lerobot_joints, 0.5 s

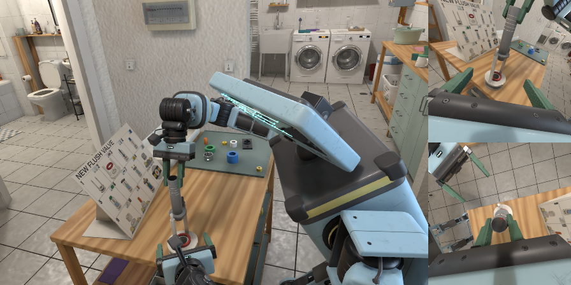R joints 135 23 -73 93 -75 90 -1, 507 -21 1076, 8 35 -93, 97 -25 -1, 31. L joints 124 68 -99 127 -45 18 -50, 467 114 978, 28 -91 -30, -95 -30 2, 110. Torso joints 339. Base. Camera 327 641 1553, 7 -88 -47, -100 -5 -6
{"right_j1.pos": 135.3, "right_j2.pos": 23.4, "right_j3.pos": -73.4, "right_j4.pos": 92.6, "right_j5.pos": -74.7, "right_j6.pos": 90.1, "right_j7.pos": -1.4, "right_grip.pos": 28, "left_j1.pos": 124.1, "left_j2.pos": 68.3, "left_j3.pos": -98.7, "left_j4.pos": 127.3, "left_j5.pos": -45.3, "left_j6.pos": 17.9, "left_j7.pos": -49.6, "left_grip.pos": 100, "t1.pos": 338.9, "forward.pos": 0.0, "left.pos": 0.0, "turn_left.pos": 0.0}

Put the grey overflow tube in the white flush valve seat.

{"right_j1.pos": 129.6, "right_j2.pos": 26.0, "right_j3.pos": -77.5, "right_j4.pos": 98.9, "right_j5.pos": -79.8, "right_j6.pos": 83.6, "right_j7.pos": -0.4, "right_grip.pos": 18, "left_j1.pos": 124.1, "left_j2.pos": 68.3, "left_j3.pos": -98.7, "left_j4.pos": 127.3, "left_j5.pos": -45.4, "left_j6.pos": 17.9, "left_j7.pos": -49.6, "left_grip.pos": 100, "t1.pos": 338.9, "forward.pos": 0.0, "left.pos": 0.1, "turn_left.pos": 0.0}
